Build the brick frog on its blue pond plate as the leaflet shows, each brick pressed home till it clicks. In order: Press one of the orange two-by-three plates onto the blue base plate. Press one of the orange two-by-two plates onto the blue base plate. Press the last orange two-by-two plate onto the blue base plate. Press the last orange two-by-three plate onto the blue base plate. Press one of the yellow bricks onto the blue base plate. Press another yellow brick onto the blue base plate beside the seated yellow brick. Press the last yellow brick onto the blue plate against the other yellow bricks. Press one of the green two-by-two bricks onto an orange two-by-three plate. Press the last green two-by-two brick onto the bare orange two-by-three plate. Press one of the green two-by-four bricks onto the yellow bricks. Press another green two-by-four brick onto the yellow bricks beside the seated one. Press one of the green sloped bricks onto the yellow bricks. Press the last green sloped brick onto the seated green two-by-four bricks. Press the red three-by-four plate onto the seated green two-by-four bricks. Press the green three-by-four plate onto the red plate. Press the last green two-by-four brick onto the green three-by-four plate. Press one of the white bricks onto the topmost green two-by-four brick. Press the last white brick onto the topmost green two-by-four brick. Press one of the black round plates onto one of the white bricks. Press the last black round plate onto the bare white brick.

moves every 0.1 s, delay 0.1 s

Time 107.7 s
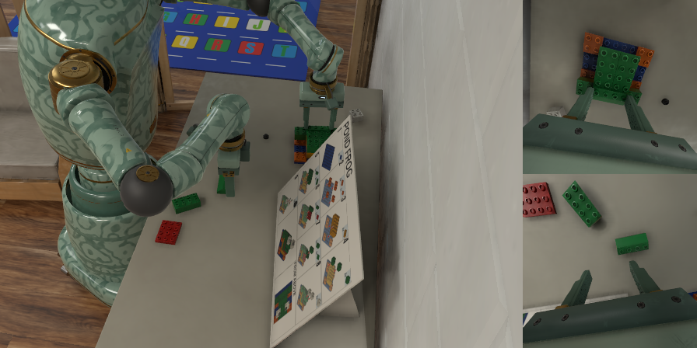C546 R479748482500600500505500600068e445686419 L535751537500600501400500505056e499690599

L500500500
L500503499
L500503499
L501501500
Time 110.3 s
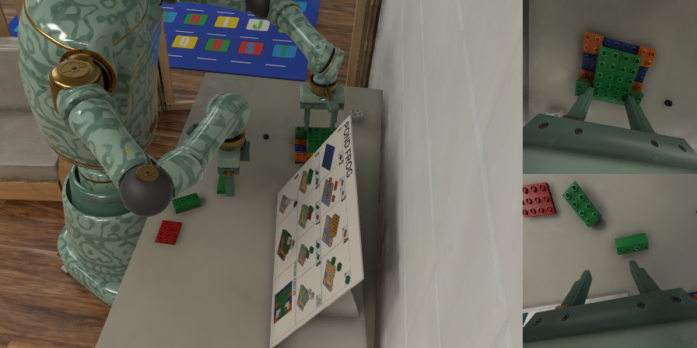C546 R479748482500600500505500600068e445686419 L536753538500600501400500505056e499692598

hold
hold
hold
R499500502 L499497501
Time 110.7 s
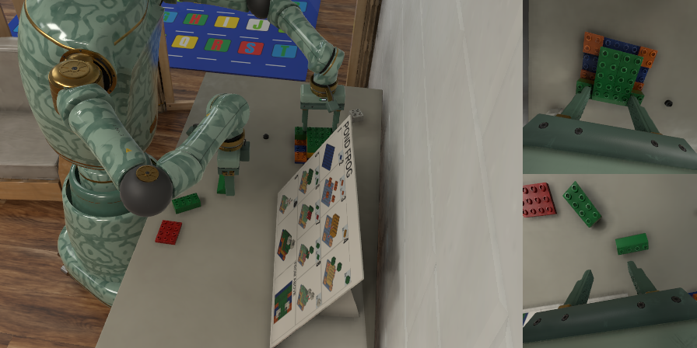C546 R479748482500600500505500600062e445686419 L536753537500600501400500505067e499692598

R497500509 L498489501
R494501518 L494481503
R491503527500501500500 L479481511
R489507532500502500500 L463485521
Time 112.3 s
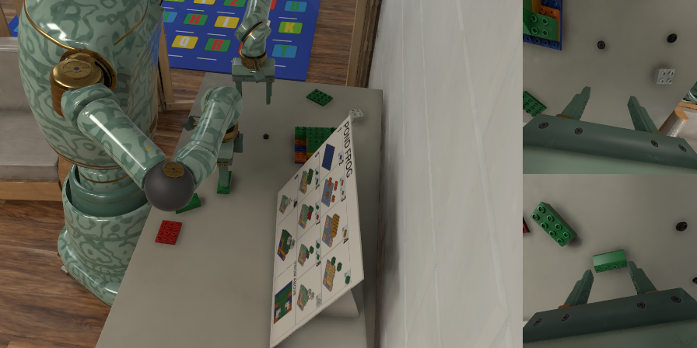C546 R475753495500600500507500600062e454691427 L492749561500600500400500505067e494686633

R500506501 L500500500
R500511501501501500500
R499512500
R499508500
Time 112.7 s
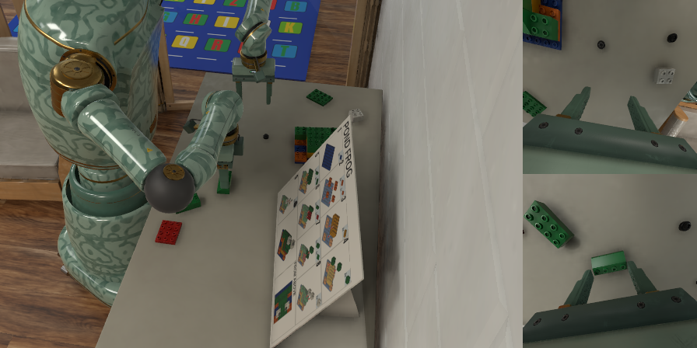C546 R475756496500600500508500600062e454693427 L492749561500600500400500505067e494686632

R499504500
hold
R500500500
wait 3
R500500500500500500460
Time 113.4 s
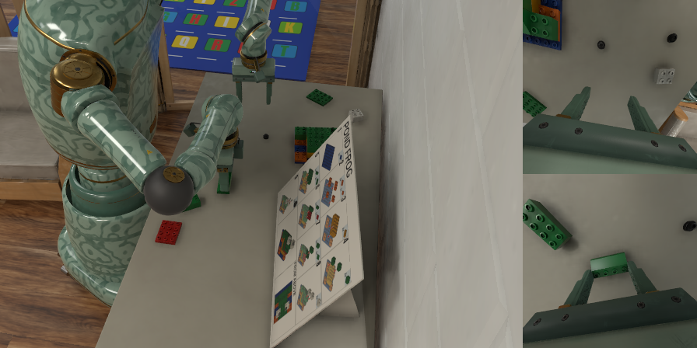C546 R475758495500600501508499600062e453694427 L492749561500600500400500505067e494687632

R500500500500500500460
R499500500500500500460
R499500500500500500490
R500495500500500500490
R500487501500501500490
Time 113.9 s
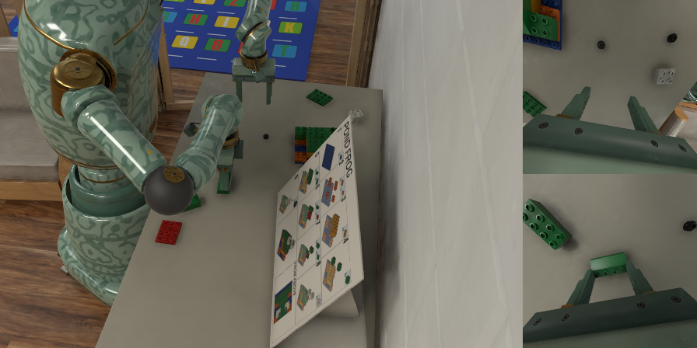C546 R475758495500600500508500600056e453694427 L492749561500600500400500505067e494687632

R507478505500508500500
R519472511500519500500
R530472517499526500500
R537477520499529500500
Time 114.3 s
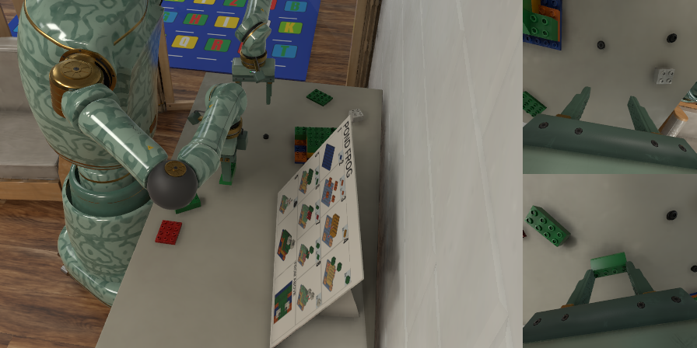C546 R481748499500600501526499597056e459690431 L492749561500600500400500505067e494686632

R541483523500530500500
R542487524500530499500
R543489524500530499500
R544491524500530499500
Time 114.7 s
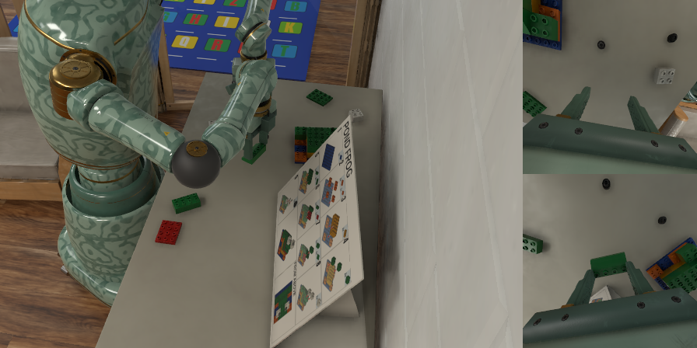C546 R498741508499600500565501576056e469689445 L492749561500600500400500505067e494686632

R544492524500530498500
R544493524499530498500
R545494525499530499500
R545496525500530499500
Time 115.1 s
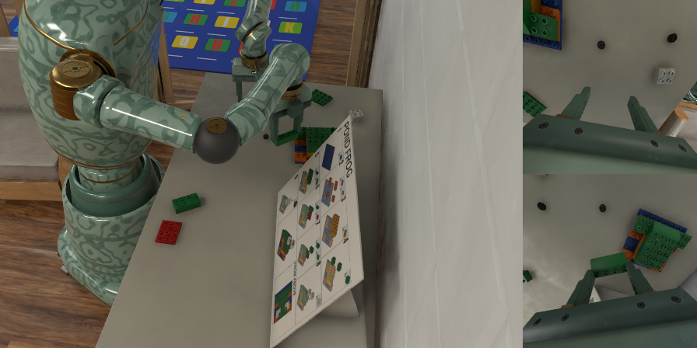C546 R517738519499600500592501540056e477688463 L492749561500600500400500505067e494686632

R542501522500529498500
R537507519500526498500
R525513513499519498500
R511516506499510498500
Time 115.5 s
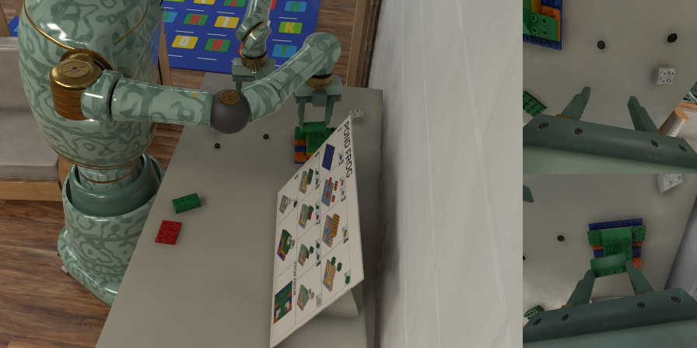C546 R534739528499600500600501501056e480688482 L492749561500600500400500505067e494686632

R503513501500504499500
hold
hold
hold
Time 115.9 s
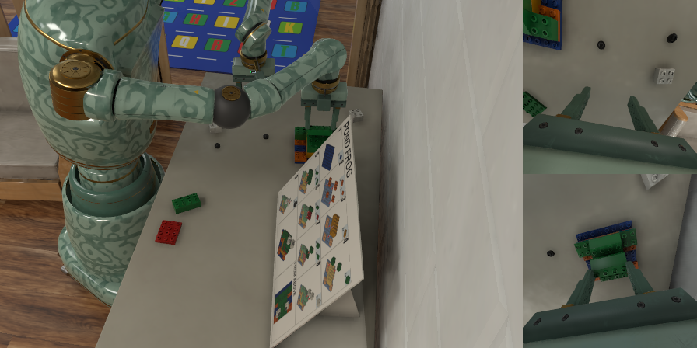C546 R536744528500600500600500494056e479690483 L492749561500600500400500505067e494687632

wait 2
R500502500500500499500
R499504500500499499500
R499506500
R500505500
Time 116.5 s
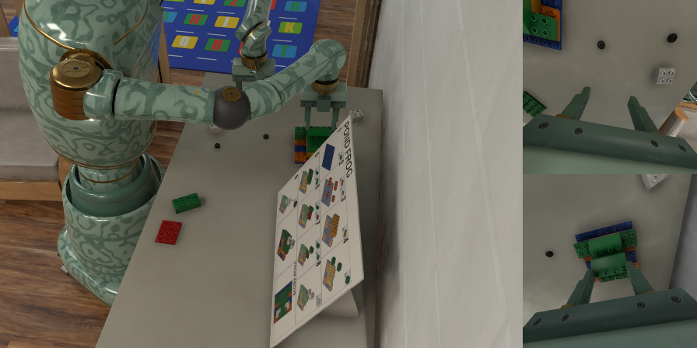C546 R535745528500600500600500495056e479691482 L492749561500600500400500505067e494687632

R501503499
R501501497
R499501499
R497500501
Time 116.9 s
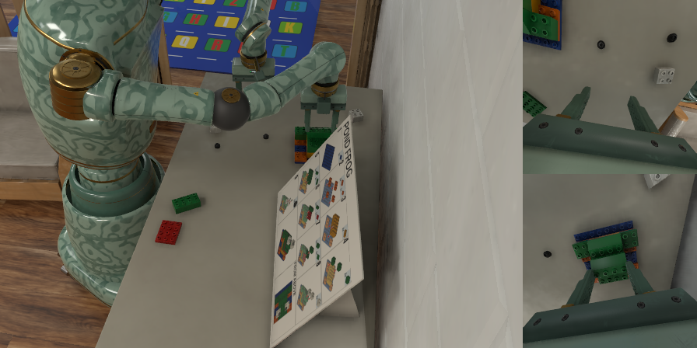C546 R536746528500600500600500495056e479692482 L492749561500600500400500505067e494687632

R497500502
R498500501
hold
hold
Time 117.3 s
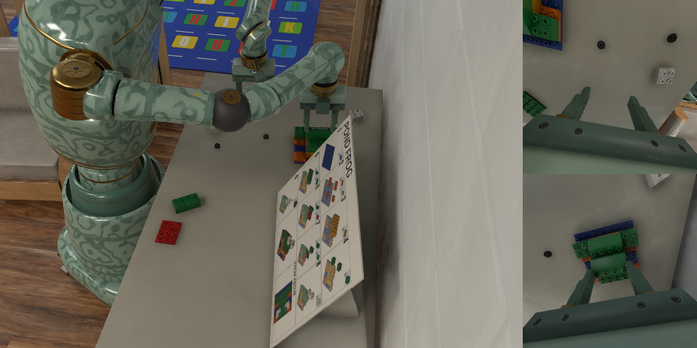C546 R535746528501600500600499495056e479692482 L492749561500600500400500505067e494687632

R499504501
R499508501
R499512502
R499515502
R499517503
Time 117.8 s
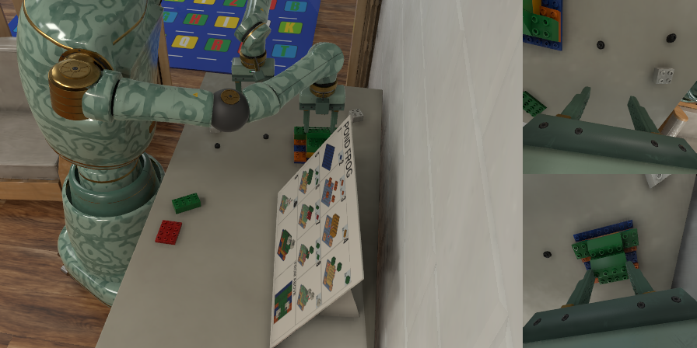C546 R535747528501600500600499495056e479692482 L492749561500600500400500505067e494686632

R499519503
R499520503
R499518503
R499510502
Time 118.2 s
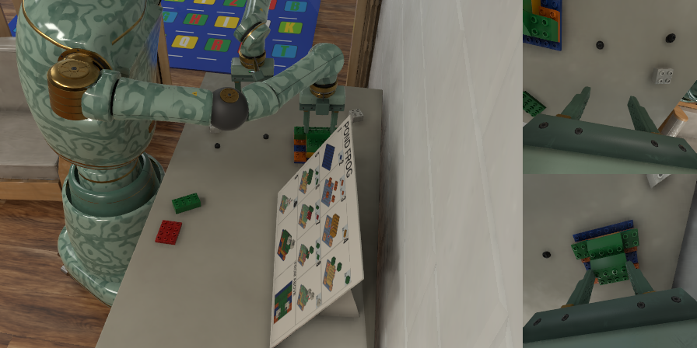C546 R535747528501600499600499495056e479692483 L492749561500600500400500505067e494687632

R499502501
R499500501
hold
R499499501
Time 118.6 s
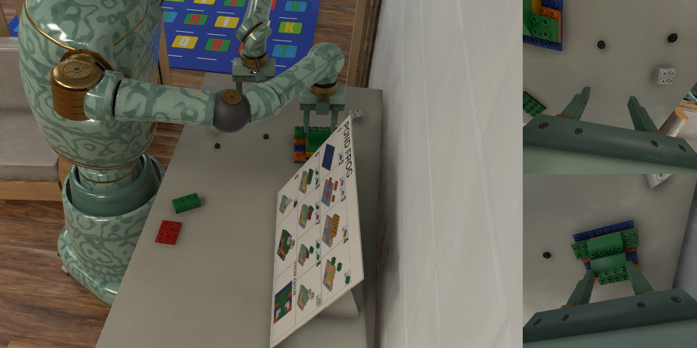C546 R535747529501600500600499495056e479692482 L492749561500600500400500505067e494687633

hold
hold
R499499500500500500511
hold
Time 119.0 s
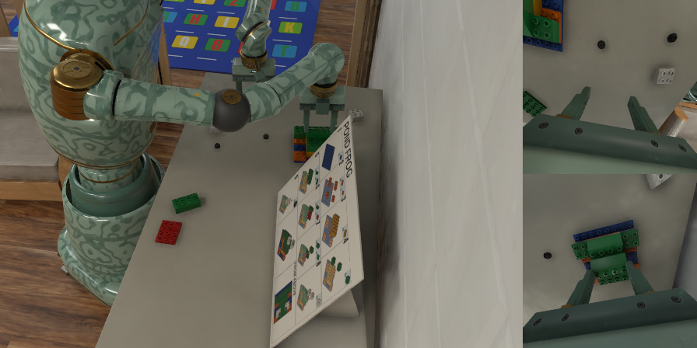C546 R535747529501600500600499495058e479692482 L492749561500600500400500505067e494686633

hold
hold
R500498499
R499490499
R497480497
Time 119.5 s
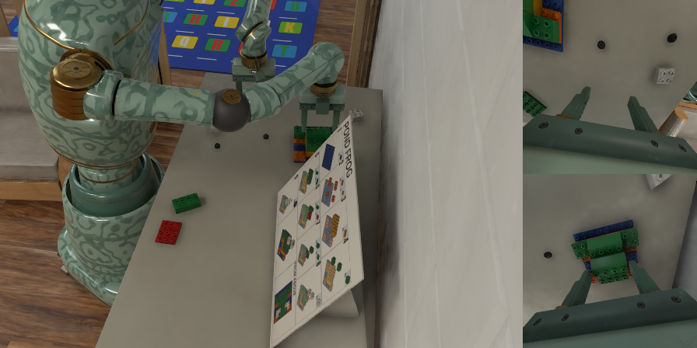C546 R535745529500600500600500495067e479691482 L492749561500600500400500505067e494686632

R490468492
R483459486
R480454483
R478453482
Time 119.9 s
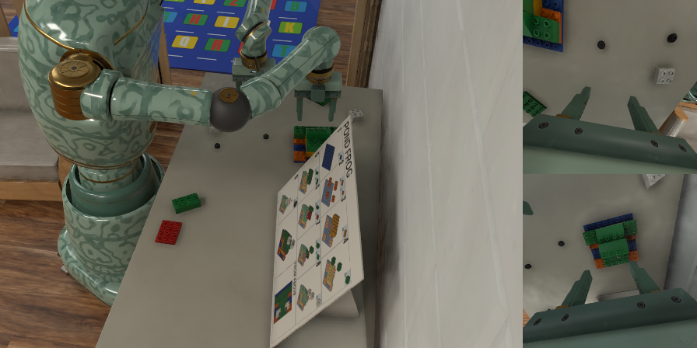C546 R530732524501600500600499495067e479685475 L492749561500600500400500505067e494686632

R479457483500500501500
R481462484
R486471488
R490480492
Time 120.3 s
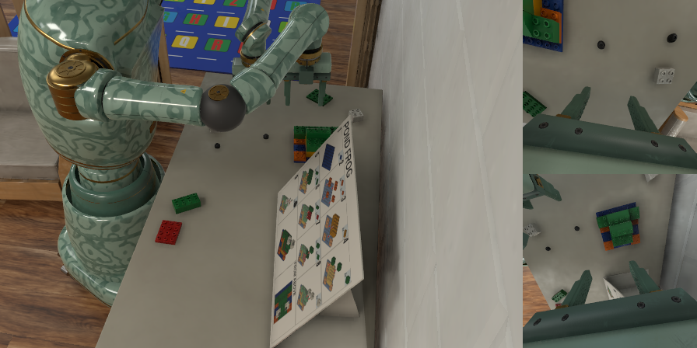C546 R521713517501600500600499495067e477673462 L492749561500600500400500505067e494687633

R495490497
R498497499
hold
hold
B500500499
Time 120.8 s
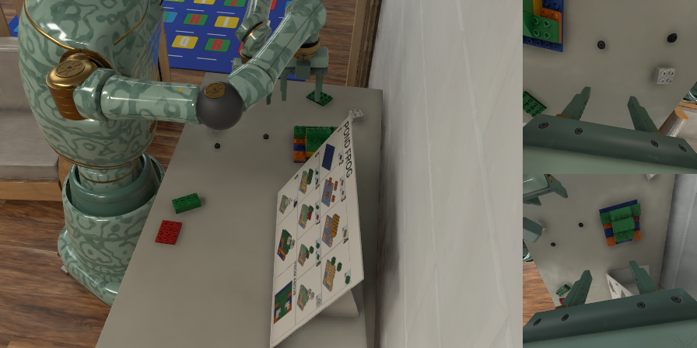C546 R520711516500600500600500495067e476672461 L492749561500600500400500505067e494687632

B498498491
B495493475
B492489458
B490485445
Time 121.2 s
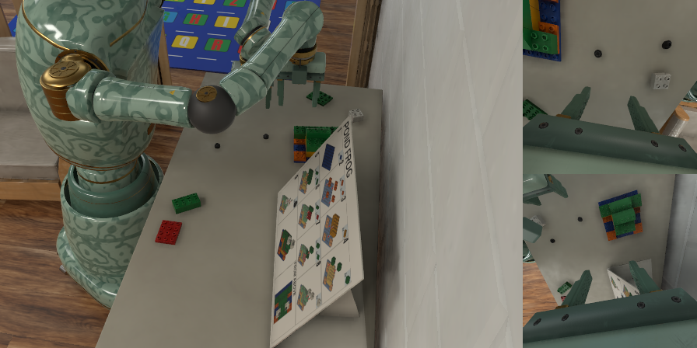C546 R517711509500600500600500491067e472672457 L491749555500600500401500510067e496687628

B488484438
B487483434
B487484436
B489485444
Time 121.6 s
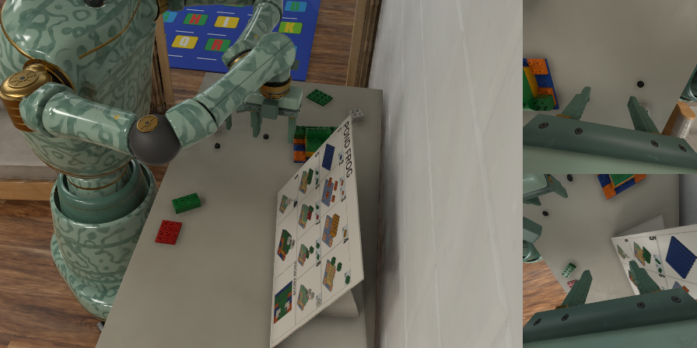C546 R498711475500600500595500470067e442672433 L483749525500600500405500531067e503686594

B492488457
B495493473
hold
hold
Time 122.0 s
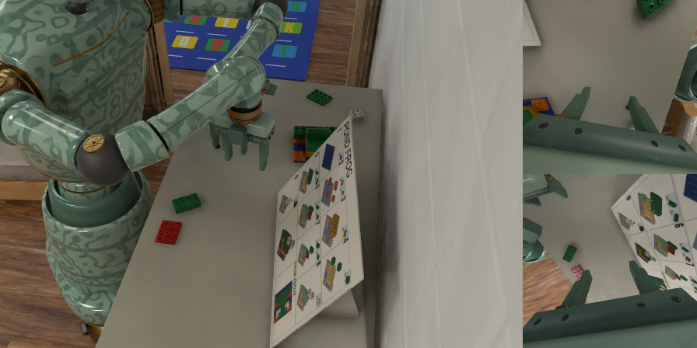C546 R488711462501600500592500462067e428672425 L477749514500600500408500539067e503686580

hold
hold
hold
hold
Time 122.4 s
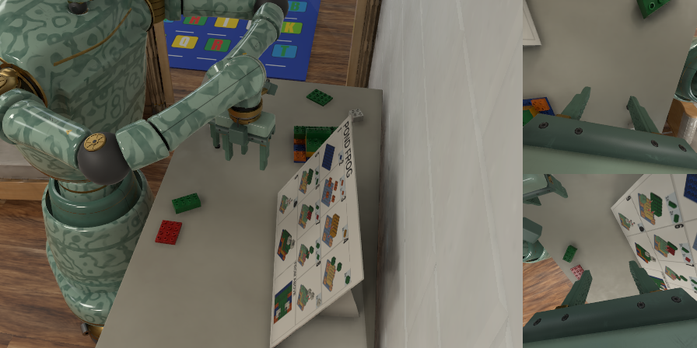C546 R488711463500600500592500462067e428672425 L477749514500600500408500539067e503686581

hold
hold
L494499492500498500494
L488499484500495500500
L482499475500484500500
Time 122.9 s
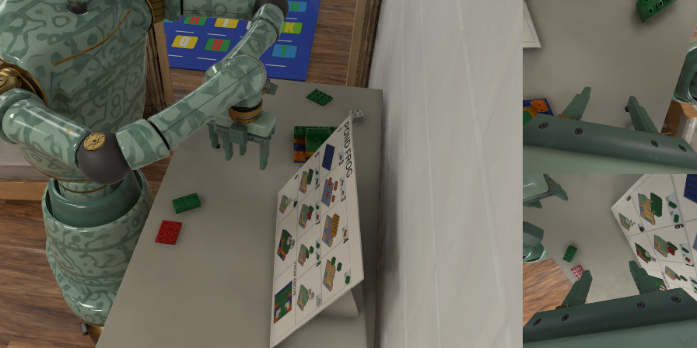C546 R488711463500600500592500462067e428672425 L475749511500600500407500536061e504686576

L478499468500473500500
L476499465500468500500
L475499465500467500500
L476499465499467500500
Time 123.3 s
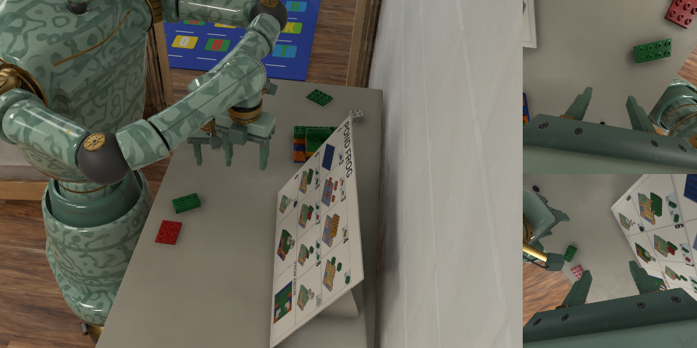C546 R488711463500600500592500462067e428672425 L467749499500600501400500499061e502683562

L476499465499467501500
L476499465499466501500
L476499465500466500500e481494461
L476500465500467500500
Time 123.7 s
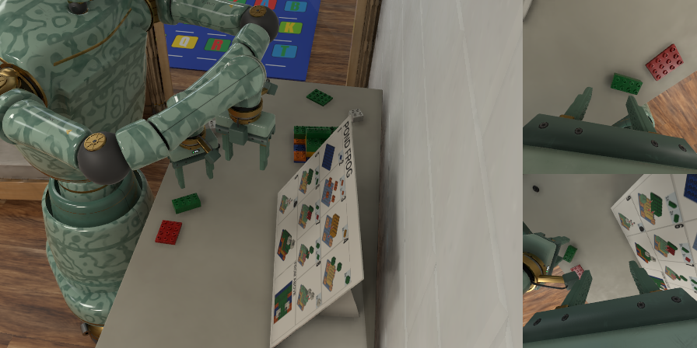C546 R488711463500600500592500462067e428672425 L457749483500600501413500451061e496678544

L476501465499467500500
L476502465499467500500
L476504466499467501500
L478509468499468501500
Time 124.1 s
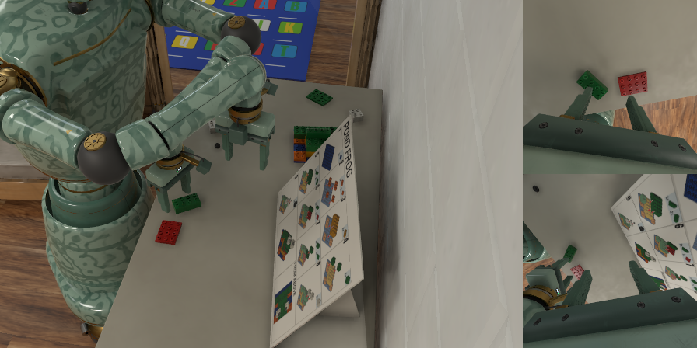C546 R488711463500600500592500462067e428672425 L446750468500600501447501415061e485676528

L482514473499471500500
L489517484499481500500
L496516494499491500500
L500509500499497500500
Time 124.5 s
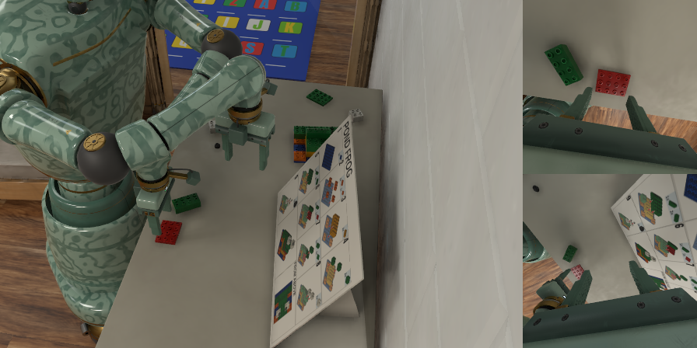C546 R488711463500600500592500462067e428672425 L440757459500600501480501402061e475679517

hold
hold
hold
L499500500
hold
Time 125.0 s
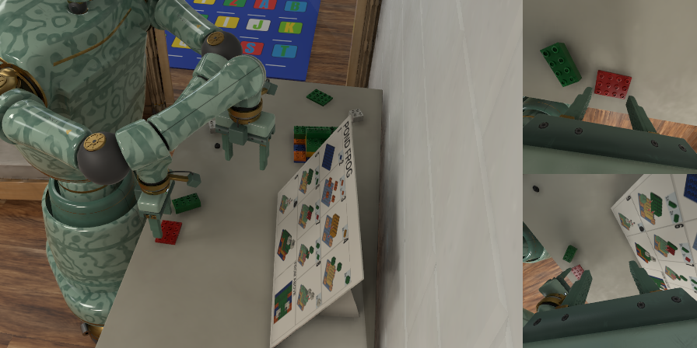C546 R488711463500600500592500462067e428672425 L440757459500600500481500402061e475679517

hold
hold
L502505499500499500500
L503511498501499500500
L502512498
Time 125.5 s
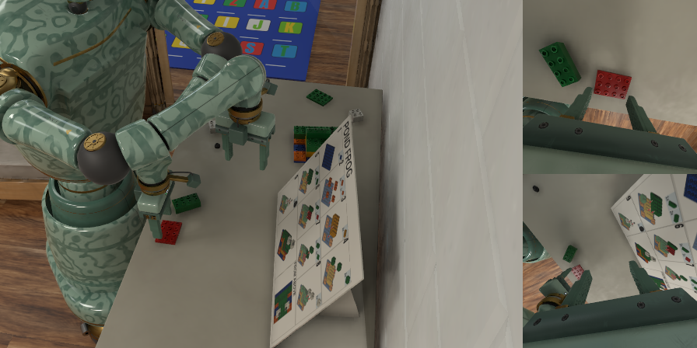C546 R488711463500600500592500462067e428672425 L440758459500600500481500402061e475680517

L501508499
L500504500
L499501501
hold
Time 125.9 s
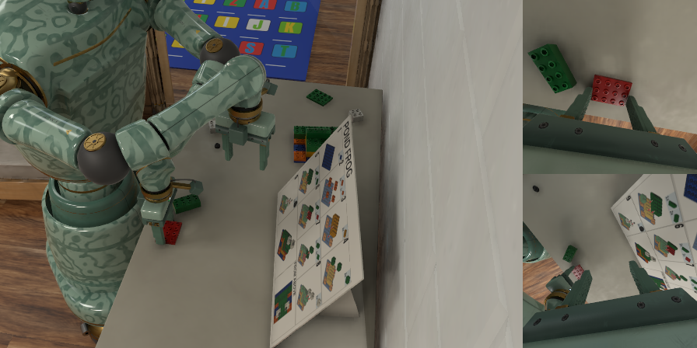C546 R488711463500600500592500462067e428672425 L441762458500600501482501402061e474683516

hold
R499499500500500500494 L500499500500500500460
L500499500500500500460
L499500500500500500460
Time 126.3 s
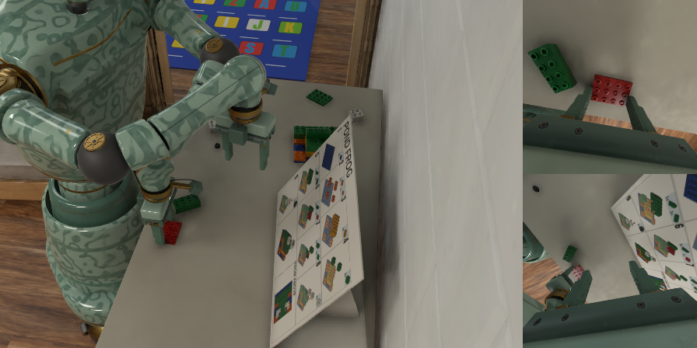C546 R488711462500600500592500462061e428672425 L441762458500600501482501402056e474683517

R500500501 L499500500500500500490
L500498501500500500490
L500489502500501500490
L501479505500503500500
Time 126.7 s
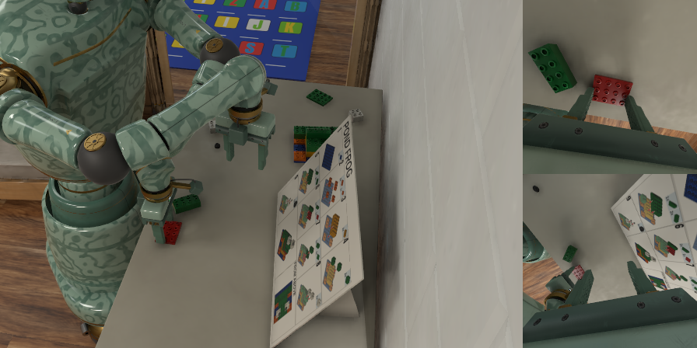C546 R488711463500600500592500462061e428672425 L441761458500600501481501402056e474681517

L508473518500508500500
L515471534500514500500
L520476545500517500500
L522482549501517500500
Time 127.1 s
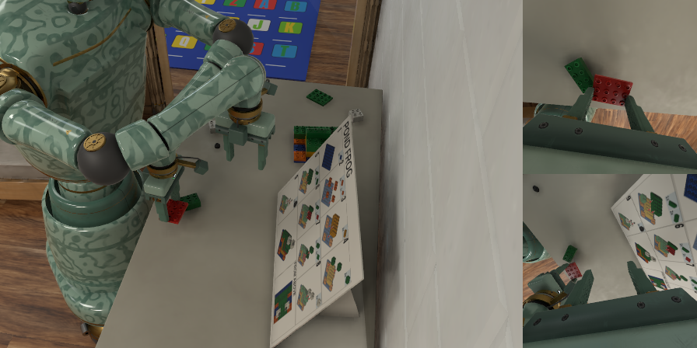C546 R488711463500600500592500462061e428672425 L445750468500600500467500406056e481675523

L523488551501517500500e531494545
R498500500 L523491552501518499500e529498549
R493505503500499500500 L524493552501518499500
R486511506500497500500 L526493552501518500500
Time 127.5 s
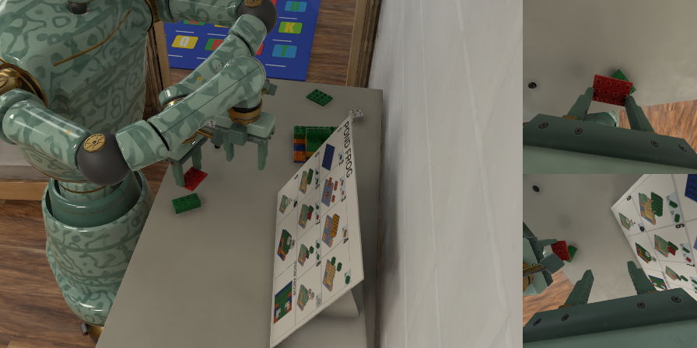C546 R487712463500600500593500462061e428673425 L457745492501600499441500419056e497671548

R477521509500491500500 L530493548501517500500
R470528513500484500500 L535492545501517500500
R466532514500480500500 L540492540501518499500
R465533514500479501500 L545492534501518499500
